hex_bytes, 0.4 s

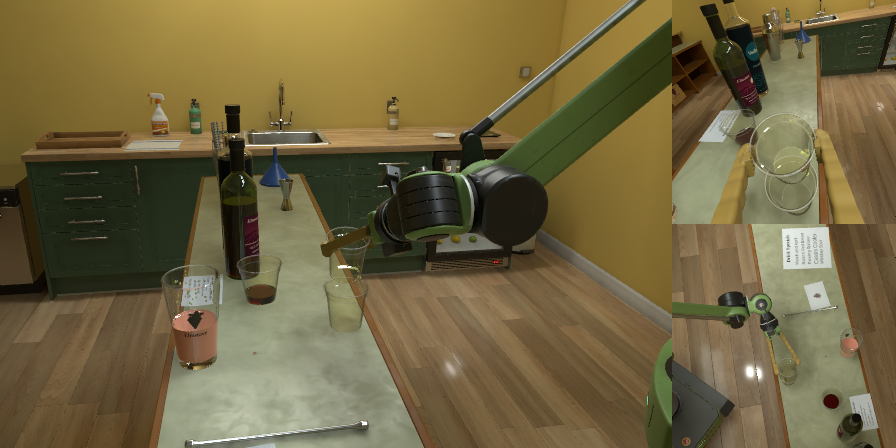R 29 355 882, -37 52 77, 90 0 44, 69. Camera 515, 0 34 94, 100 -1 0

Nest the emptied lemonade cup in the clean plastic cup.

76A7EA8267FE6658044C4
